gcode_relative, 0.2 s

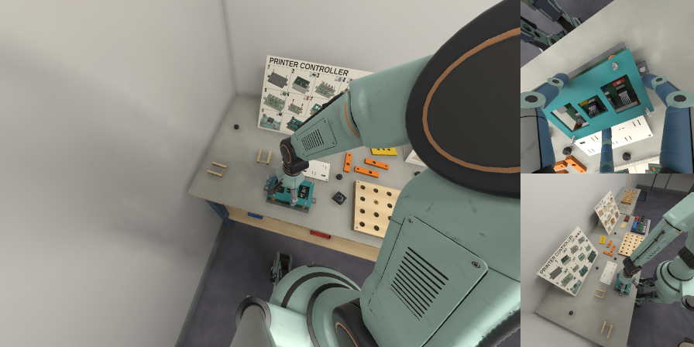R 303 204 56, 0 0 -100, 86 52 0, 115, tips 0 -69 147, 56 31 147, -56 31 147. Base. Camera 32 227 669, 44 13 -89, 28 -96 0

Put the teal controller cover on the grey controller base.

G91 G1 X0.0 Y0.0 Z1.3 A0.0 B0.0 C0.0 S122.4
M100 (thumb) 0.0 -7.1 -0.6
M100 (index) 5.7 3.3 -0.1
M100 (middle) -6.4 3.9 -0.5
